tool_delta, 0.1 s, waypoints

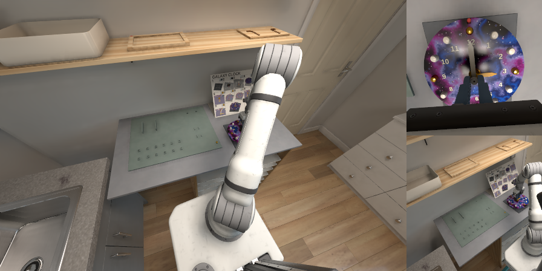R 271 630 606, 1 100 1, 96 -1 28, 13. Base. Head -21 50. Camera 705, 0 76 65, 100 0 0

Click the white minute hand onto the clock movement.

R500500510500500501487 B501500500 E503498
